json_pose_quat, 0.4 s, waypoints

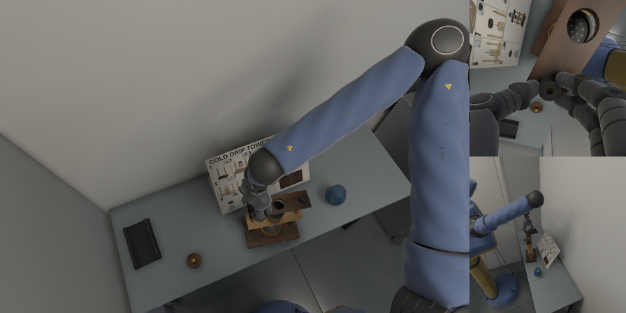R 555 -135 356, 0 0 -100, -100 -3 0, 18, tips 0 -21 176, 15 20 177, -15 19 177. Base. Camera 322 87 1342, 39 -25 -89, -56 -83 -1
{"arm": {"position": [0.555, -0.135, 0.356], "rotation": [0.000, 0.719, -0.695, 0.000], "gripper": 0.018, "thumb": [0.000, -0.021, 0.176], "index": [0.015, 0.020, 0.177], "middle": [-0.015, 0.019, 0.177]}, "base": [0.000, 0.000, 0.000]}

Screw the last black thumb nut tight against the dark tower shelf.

{"arm": {"position": [0.554, -0.136, 0.358], "rotation": [0.000, 0.404, -0.915, -0.001], "gripper": 0.003, "thumb": [0.000, -0.004, 0.169], "index": [0.015, 0.008, 0.173], "middle": [-0.015, 0.006, 0.172]}}
